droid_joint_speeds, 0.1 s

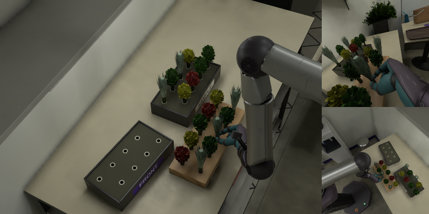R joints 11 88 12 106 41 -80 66, 494 -115 72, 79 -9 -60, -12 -99 0, 2, tips 15 33 124, 16 56 126, 6 44 66, -9 41 59, -20 38 54. Torso joints 891. Base. Camera 282 682 1257, 29 -55 -78, -91 -40 -6

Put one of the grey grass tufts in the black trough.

[0.03, -0.39, 0.03, 0.36, -0.01, 0.02, -0.05, 1.00, 0.000, 0.000, 0.000, 0.000, 0.000, 0.000, 0.000, 0.000, 0.000, 0.000, 0.000, 0.000, 0.000, 0.000, 0.000, 0.000, 0.000, 0.000, 0.00]
